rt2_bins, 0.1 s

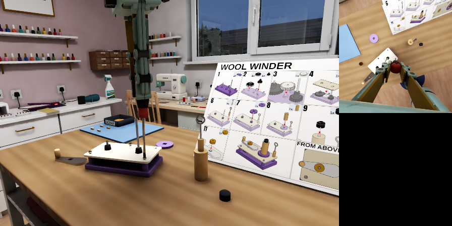R 609 12 219, 0 0 -100, -62 -78 0, 31. Base. Camera 208 -296 270, 84 49 -22, 50 -87 -4

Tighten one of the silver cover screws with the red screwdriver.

0 128 128 128 128 128 97 255 128 128 128
